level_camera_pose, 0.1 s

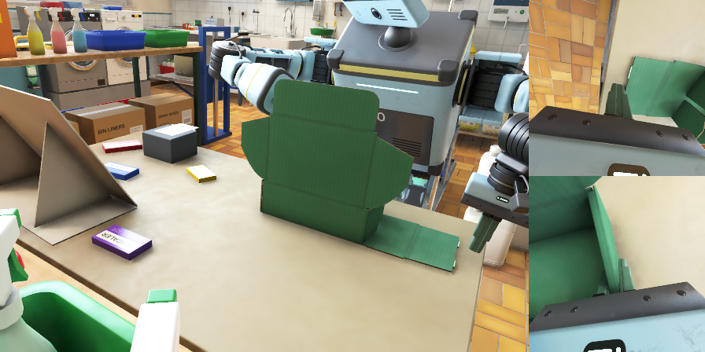R 56 393 827, -22 90 -37, -86 0 52, 9. L 407 371 593, -11 99 7, -84 -14 53, 0. Base. Camera 415, 2 39 92, 100 -5 0
R514598457478590463414500552009 L602593398489599507416486553000 B500500500

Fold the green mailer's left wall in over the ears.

R513600456480589458415506552008 L601597400488599507415486550000
